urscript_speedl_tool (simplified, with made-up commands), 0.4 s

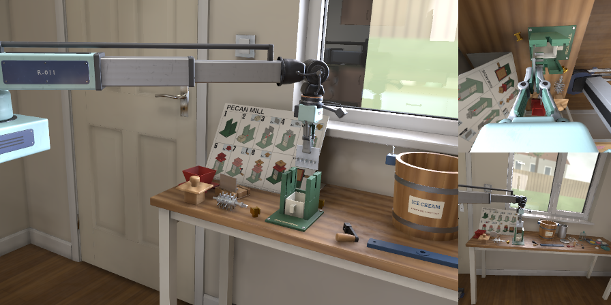R 248 335 1300, 0 100 0, -51 0 -86, 3. Base. Camera 540, 1 26 96, 100 -3 0

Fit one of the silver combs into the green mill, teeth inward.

speedl(in_tool([-0.001, 0.000, 0.019, 0.00, 0.00, 0.00]), a=5)
rq_move(255)
set_base([0.000, 0.000, 0.000])
